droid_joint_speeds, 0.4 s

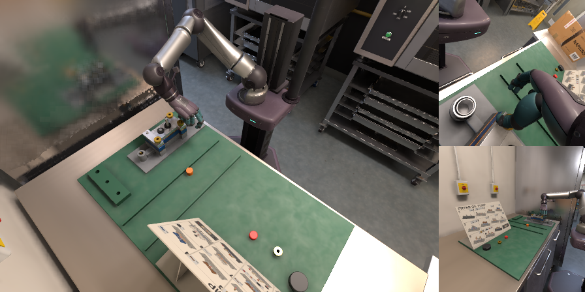R joints 74 58 89 97 -21 85 -92, 417 -56 112, 0 0 -100, -34 94 0, 57, tips 21 7 124, 23 80 125, 6 79 125, -10 41 66, -21 39 60. Torso joints 596. Base. Camera 849 449 817, -47 -38 -79, -65 76 2

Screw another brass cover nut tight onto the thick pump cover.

[-0.15, 0.05, -0.05, -0.16, -0.04, 0.05, 0.03, 0.51, -0.008, 0.012, 0.000, 0.000, 0.000, 0.000, 0.000, 0.000, 0.000, 0.000, 0.000, 0.000, 0.000, 0.000, 0.000, -0.001, 0.000, 0.000, 0.000]
